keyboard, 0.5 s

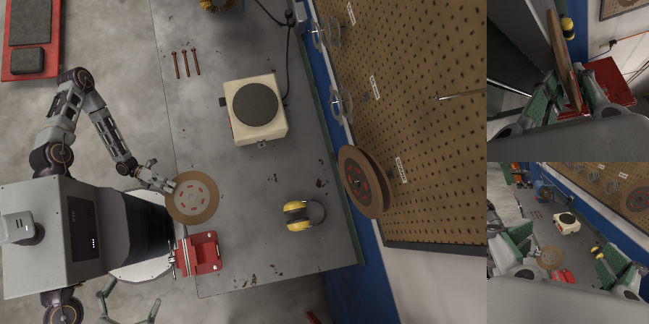R -266 856 -138, 37 40 84, 90 8 -43, 112. L -319 1421 200, 90 0 -44, 0 -100 1, 30. Camera 1424, 0 98 22, 100 0 0

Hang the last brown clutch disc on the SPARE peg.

L> d2 s10 q3
